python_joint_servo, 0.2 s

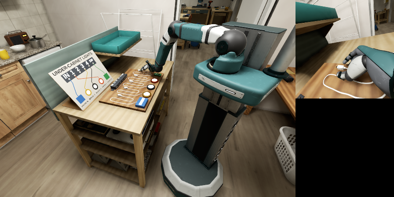R joints 95 84 74 -44 71, 34 -727 48, 51 -70 -50, -81 -59 0, 20, tips 15 23 124, 15 71 125, 6 44 74. Torso joints 822. Base. Camera 696 269 644, -46 -63 -62, -80 60 -2
arm.servo_j([1.658, 1.464, 1.287, -0.766, 1.236])
arm.gripper.move(0.020)
arm.move_thumb(0.015, 0.023, 0.124)
arm.move_index(0.015, 0.071, 0.125)
arm.move_middle(0.006, 0.044, 0.074)
torso.move(0.822)
base.move(0.000, 0.000, 0.000)

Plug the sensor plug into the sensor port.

arm.servo_j([1.657, 1.509, 1.197, -0.721, 1.236])
arm.move_thumb(0.015, 0.022, 0.124)
arm.move_index(0.015, 0.071, 0.126)
arm.move_middle(0.007, 0.044, 0.074)
